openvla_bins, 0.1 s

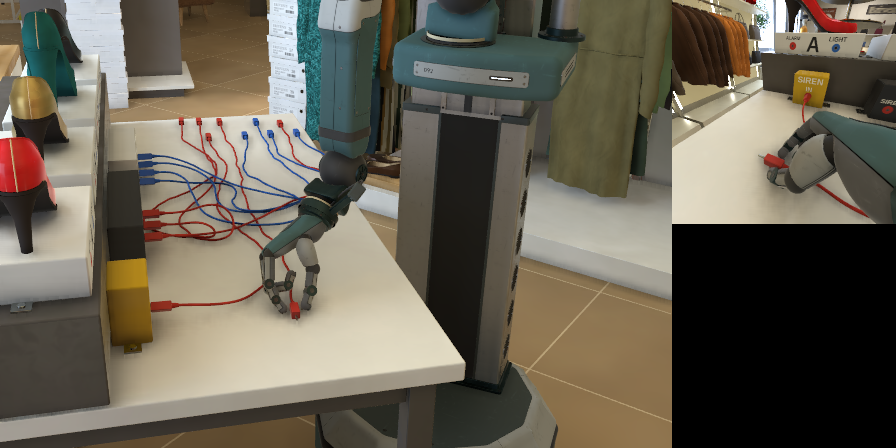R -63 118 1237, 15 96 -22, -96 10 -25, 10, tips 16 30 124, 15 65 125, 6 44 74. Base. Camera 628, 2 -91 -41

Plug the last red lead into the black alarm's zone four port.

128 128 128 128 128 128 11 128 131 127 128 125 127 128 129 127 128 128 128
